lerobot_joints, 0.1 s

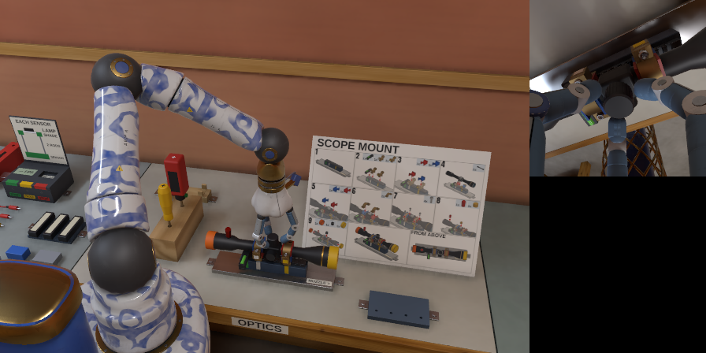R joints -27 50 -73 124 61 58 64, 385 -184 114, 0 1 -100, -83 -56 -1, 34, tips 0 -25 146, 22 12 146, -22 12 146. Torso joints 578. Base. Camera -491 -384 915, 80 19 -57, 22 -98 -3
{"j1.pos": -26.9, "j2.pos": 50.4, "j3.pos": -73.3, "j4.pos": 123.5, "j5.pos": 61.1, "j6.pos": 57.9, "j7.pos": 63.9, "grip.pos": 24, "thumb_x.pos": 0.0, "thumb_y.pos": -24.8, "thumb_z.pos": 146.0, "index_x.pos": 22.3, "index_y.pos": 12.1, "index_z.pos": 146.4, "middle_x.pos": -22.1, "middle_y.pos": 12.2, "middle_z.pos": 146.4, "t1.pos": 577.7, "forward.pos": 0.0, "left.pos": 0.0, "turn_left.pos": 0.0}

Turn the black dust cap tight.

{"j1.pos": -24.6, "j2.pos": 45.2, "j3.pos": -68.5, "j4.pos": 123.7, "j5.pos": 56.6, "j6.pos": 52.7, "j7.pos": 37.2, "grip.pos": 25, "thumb_x.pos": 0.0, "thumb_y.pos": -25.8, "thumb_z.pos": 146.0, "index_x.pos": 22.4, "index_y.pos": 12.2, "index_z.pos": 146.3, "middle_x.pos": -22.2, "middle_y.pos": 12.2, "middle_z.pos": 146.4, "t1.pos": 578.0, "forward.pos": 0.2, "left.pos": -0.1, "turn_left.pos": 0.0}
